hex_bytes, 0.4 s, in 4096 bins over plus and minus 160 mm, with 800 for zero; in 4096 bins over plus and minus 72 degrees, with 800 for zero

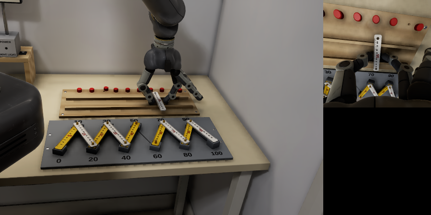R 42 496 911, 2 100 1, 97 -2 25, 26, tips 0 -26 176, 30 124 157, 0 24 178, -30 125 157. Camera 520, 5 50 86, 100 -10 0

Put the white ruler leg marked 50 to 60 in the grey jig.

800800800800800800F2380084B8008008008008007A27FF800800800
